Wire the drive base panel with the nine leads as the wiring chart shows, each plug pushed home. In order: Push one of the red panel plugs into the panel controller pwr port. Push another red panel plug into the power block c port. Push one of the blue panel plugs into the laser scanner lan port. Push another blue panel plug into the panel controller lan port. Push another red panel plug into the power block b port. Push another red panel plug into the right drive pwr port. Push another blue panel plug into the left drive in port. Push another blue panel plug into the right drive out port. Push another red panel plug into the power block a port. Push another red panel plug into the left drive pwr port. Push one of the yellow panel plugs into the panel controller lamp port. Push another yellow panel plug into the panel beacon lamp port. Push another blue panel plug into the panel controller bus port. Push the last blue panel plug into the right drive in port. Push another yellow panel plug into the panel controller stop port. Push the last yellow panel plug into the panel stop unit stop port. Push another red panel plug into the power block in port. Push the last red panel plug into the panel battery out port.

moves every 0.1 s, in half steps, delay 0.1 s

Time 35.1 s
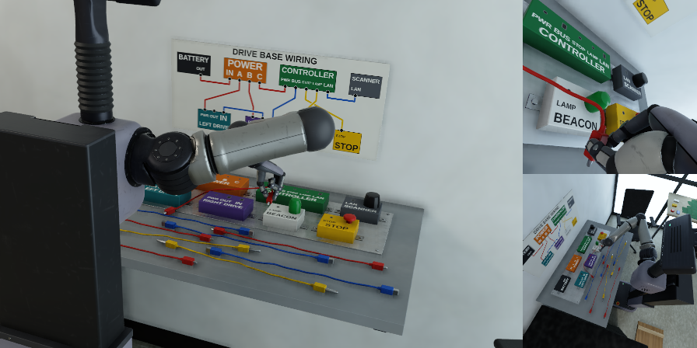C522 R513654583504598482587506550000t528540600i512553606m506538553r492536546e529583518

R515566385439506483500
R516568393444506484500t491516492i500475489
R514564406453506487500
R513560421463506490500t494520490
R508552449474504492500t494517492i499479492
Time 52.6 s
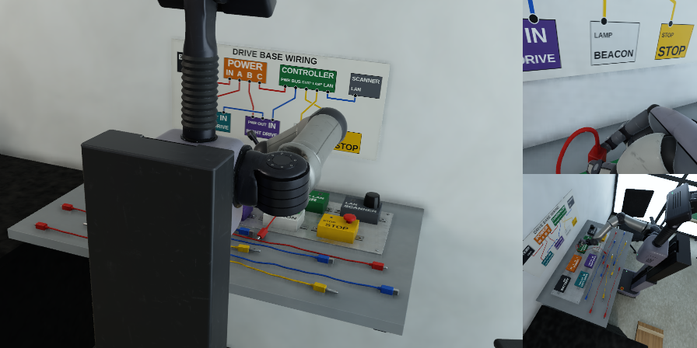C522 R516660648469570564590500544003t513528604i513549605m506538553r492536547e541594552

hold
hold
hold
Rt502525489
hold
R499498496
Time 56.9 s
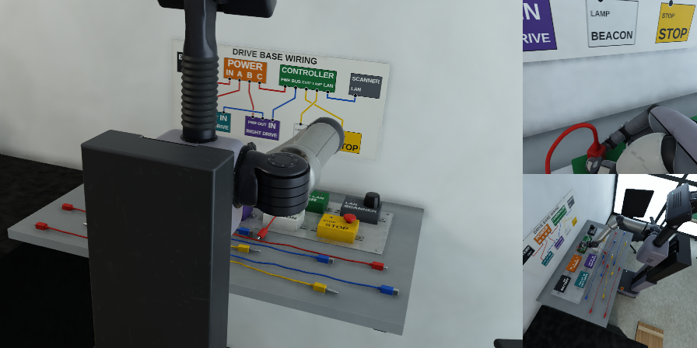C522 R516667647468568566590500543003t516529604i513550606m506538553r492536547e540599553

Rt501498500i500502500
R498494501t501497500i500503500
Rt501497500i500503500
Rt499495500i500505499m500498503r500499504
Rt498497500i500503499m500499503
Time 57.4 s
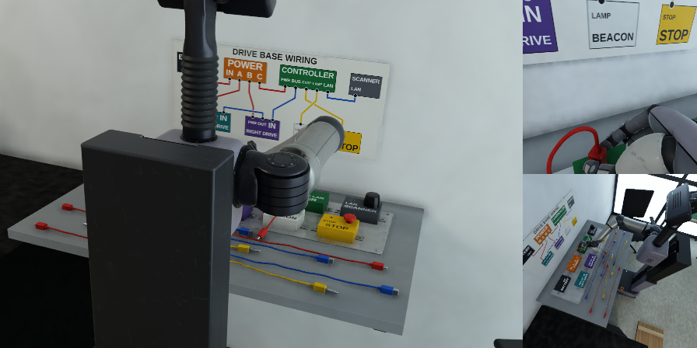C522 R516666647468568566590500544009t516525604i513554606m506538553r492536547e540598553

Rt497498500m499500506r500499504
Rm499500505r500499504
Rm500500505r500499504
Rm500499503
R499496498m500500503r500500502
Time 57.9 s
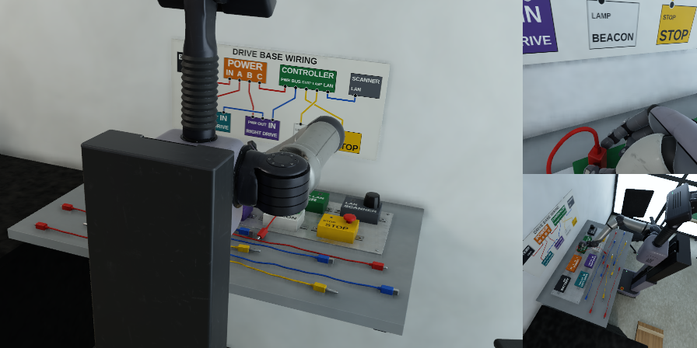C522 R516666647468568566590500544012t513522604i513557605m505537560r492534554e540598553

hold
R499494496
R502498489502502499500
R507498478e522500490
R514486461
R521466446503500501500t499498500i499502500
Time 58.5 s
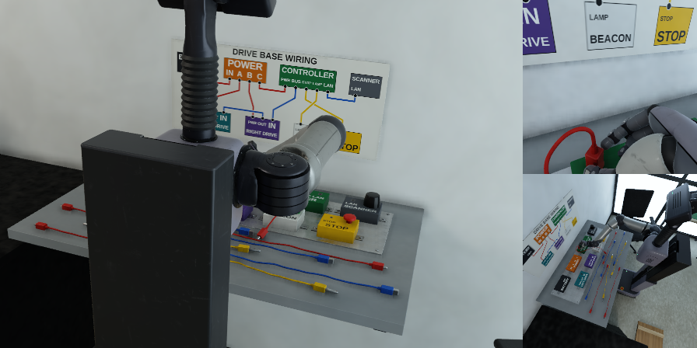C522 R517666646468567567590500543012t513522604i513557605m505537562r492534555e542597552

R526436436503498501500
R524416430500494500500
R519414428497482499500i500501500
R508426427493468498500
R499450424490454497500
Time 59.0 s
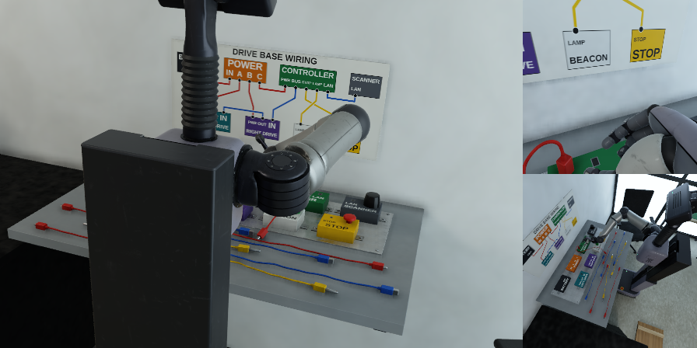C522 R522655634466567566589500546015t513520604i512559605m505537562r492534555e553587544

R491474420490442497500
R485490421490436495500
R483498421490432495500
R481502422489430493500
R479504423491430493500
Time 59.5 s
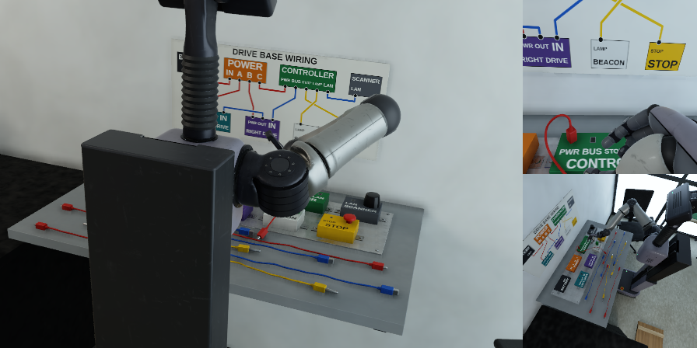C522 R520649619447572546566501575015t513520604i513559605m505537562r492534555e565578530

R479508423490430491500
R479510423490432491500
R479510423492432490500
R477510423494432489500
R477510423494432489500
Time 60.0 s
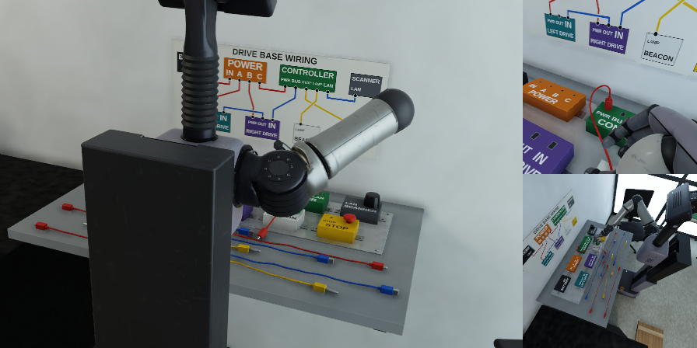C522 R516651602438577513525504597015t513520604i513559605m505537562r492534555e568573522

R476510426495432487500
R478512433495432487500
R483516447497432486500
R493520469500432487500
R503526490500432487500e474514547
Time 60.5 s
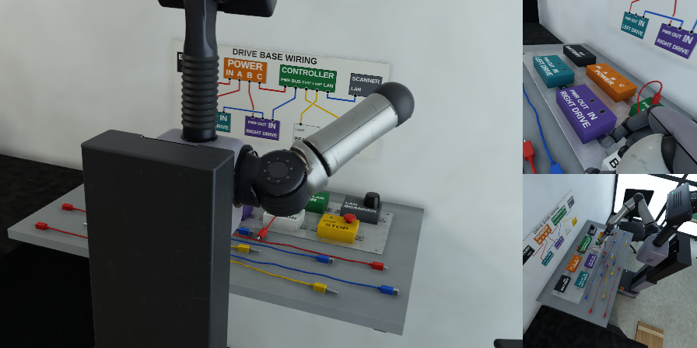C522 R512653588446582483479506598015t513520604i513559605m505537562r492534555e567569521

R510530511500432487500
R513532525502432489500
R515532531504434488500
R514532529505438490500
R511526524504450492500
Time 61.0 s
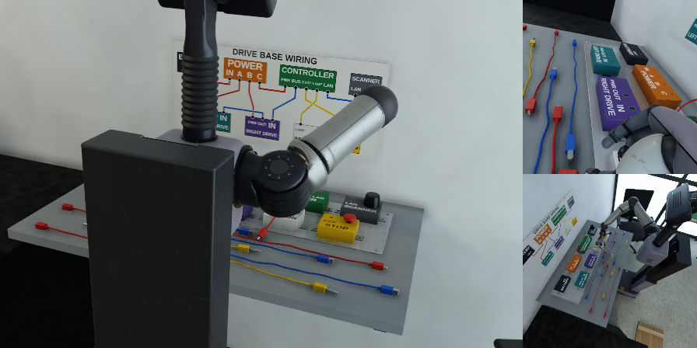C522 R515659588466586463438509578015t513520604i513559605m505537562r492534555e561574532

R508518516502464495500
R503510509502478495500
hold
hold
hold
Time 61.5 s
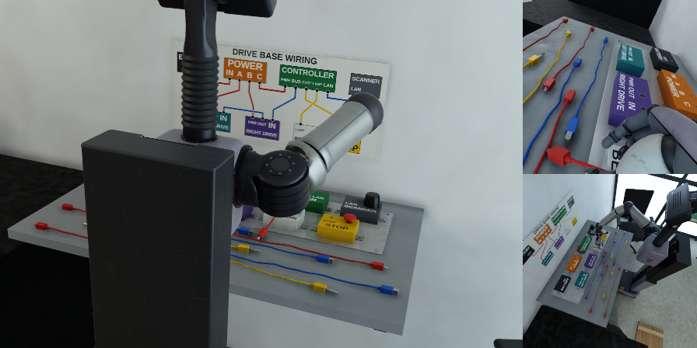C522 R517663592480588458421510560015t513520604i513559605m505537562r492534555e557580539

R498500501500500500500
hold
R497498499
R497500497
R492508490504500499500t501506499i501494499m500500499
R485520482505500496500t500501500i500498500m500499500
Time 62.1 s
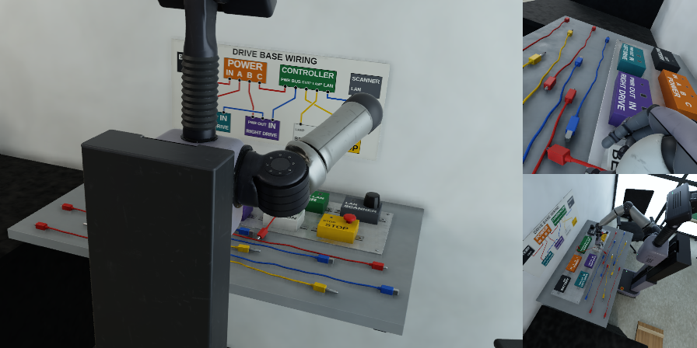C522 R517664592480588458420511560015t513520604i513559605m505537562r492534555e557580539

R477534470508502493500t501508499i501492499m500500499r500500499
R470544462509502490500t500498501i500502501m500500501r500499500
R469548460509502490500i499502501r500500501
R471544466510500492500r500500501
R479536476
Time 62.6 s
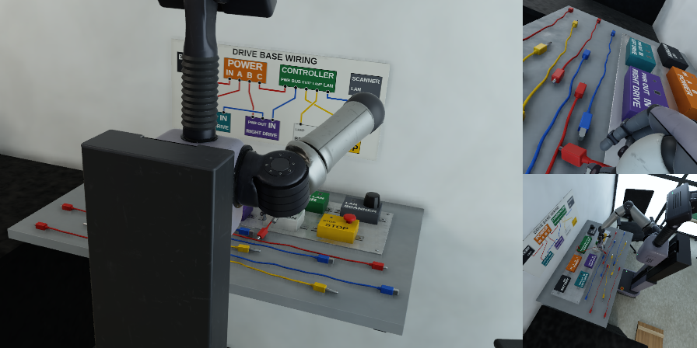C522 R513671586484591463422511561012t513522604i513557606m505536563r492534556e558580538

R486526484
R492516490
hold
hold
Rt500505500i501494500
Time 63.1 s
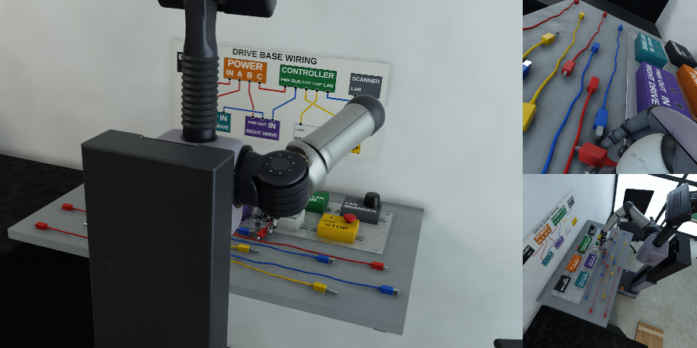C522 R511676583485592465422511561013t513521605i512557606m505536563r492534556e558581539

Rt500506500i501493500
Ri501493500
Rt500505500i501493500
Rt500501499i500496499
Rt500510497i501489496m500500498r500500499
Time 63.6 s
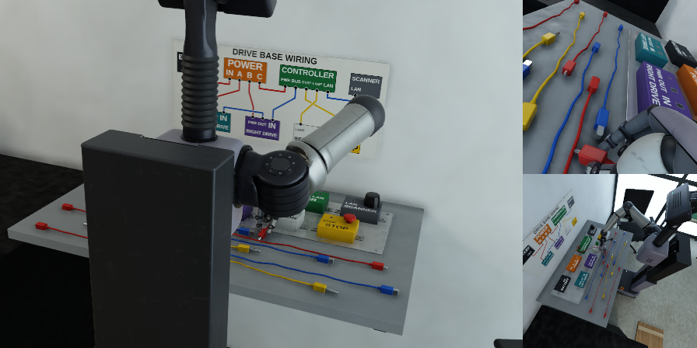C522 R511676583485592465422511561005t513526605i513551606m505537563r492534556e558581539

Rt502520492i503481491m500500497r500500497
Rt503526489i505476488
Rm500500497
Rt503525489m500500497r500500498
Rr500500498
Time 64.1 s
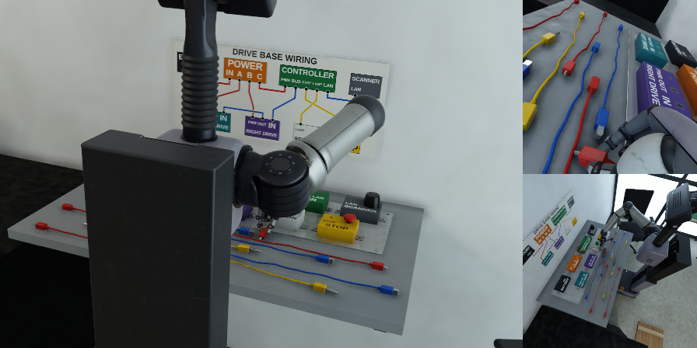C522 R511676583485592465422511561003t513527604i513548605m505537560r492534553e558581539

Rm500500497r500500498
hold
Rt503524490m500500497r500500498
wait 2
R496492501m500501498r500501498
R495482504
R491462510501498497500
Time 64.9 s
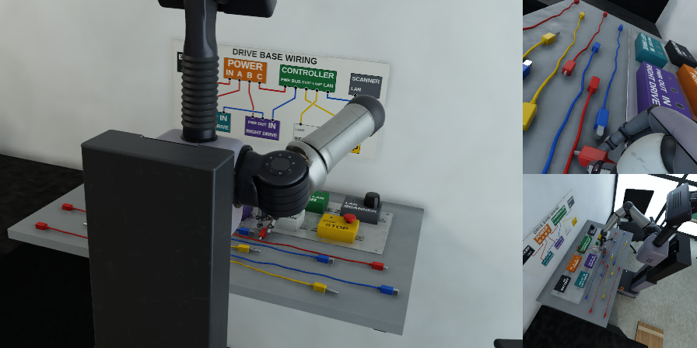C522 R511676583485592465422511561003t513527604i513549605m505537554r492534549e558581539

R483446517505494496500
R469430532513484493500r500501499
R455420548520474491500
R442412565528462488500
R433408575533454486500
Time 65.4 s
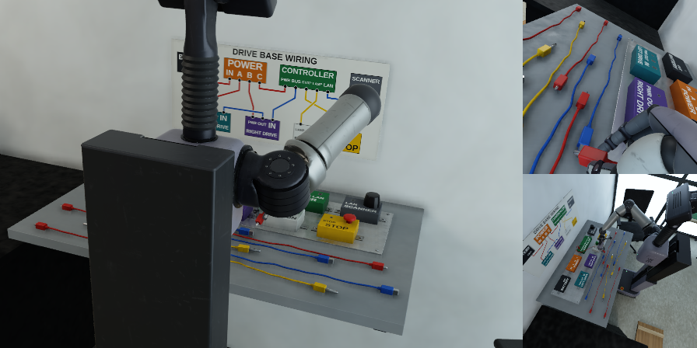C522 R507665588490595469418510556003t513527604i513549605m505538553r492536547e554574539

R429406580538450487500
R427406581543450489500
R427406581545454490500
R429408580548462491500
R431410582550474493500
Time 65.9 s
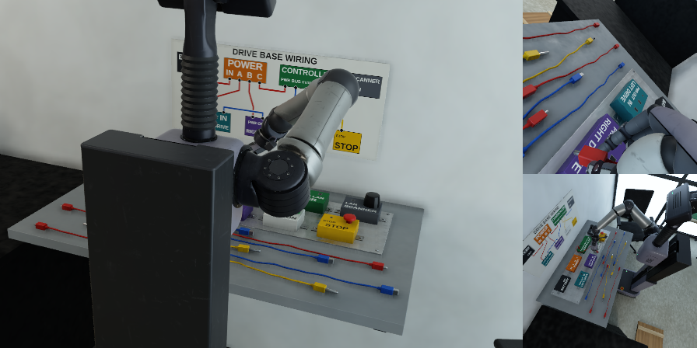C522 R495648604505600494404506529003t513527604i513549605m505538553r492536547e542568543

R436416582555488493500
R450432588559502492500
R468454594561510491500
R493482605562514491500
R515510614562516489500
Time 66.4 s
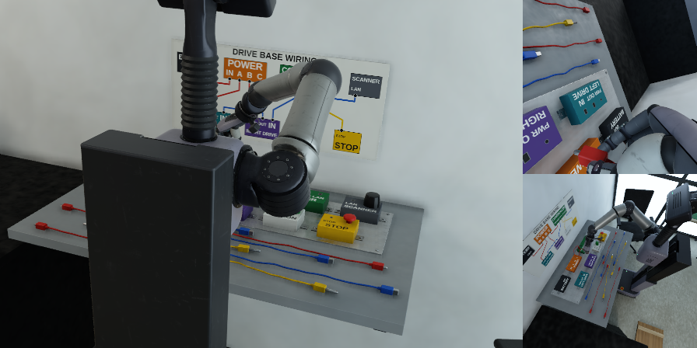C522 R484633623510595531403503522003t513527604i513549605m505538553r492536547e533564545

R529540613557514488500
R534564609549512489500
R533592594535510492500
R528614579523506494500
R524618562
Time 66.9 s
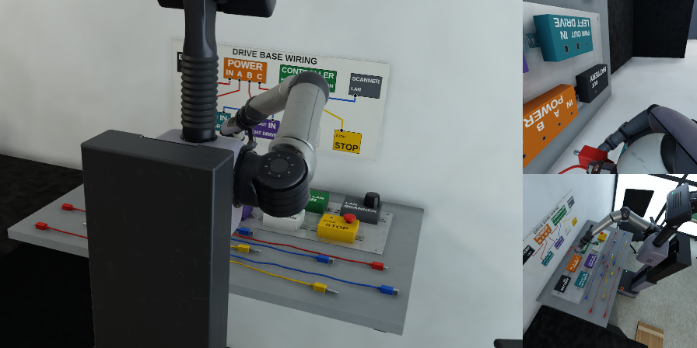C522 R488639646520577561405500531003t513527604i513549605m505538553r492536547e528575551

R518610545
R514584529
R510556516
R505528507
Rt504525489
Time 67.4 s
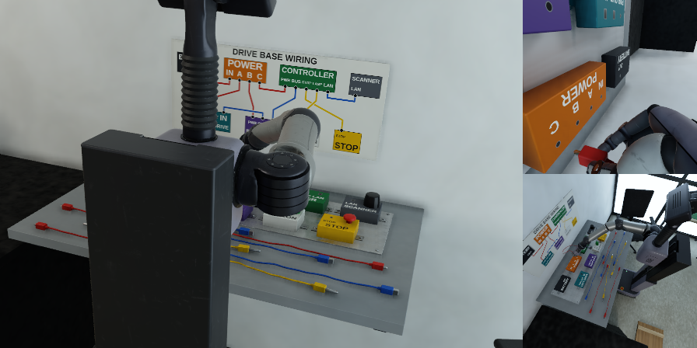C522 R492658656522573564405500532003t513527604i513549605m505538553r492536547e527596557

hold
hold
R499500498
hold
hold
R497504497499500503500
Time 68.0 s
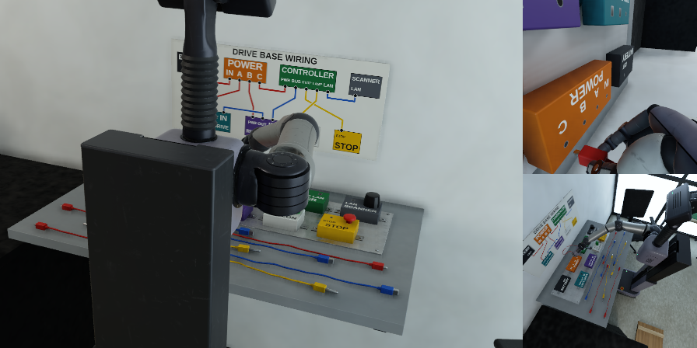C522 R492660656522573564405500533003t513527604i513549605m505538553r492536547e526598557

R495510498498500505500
R495514498
R497516497
R497516497
R497514499
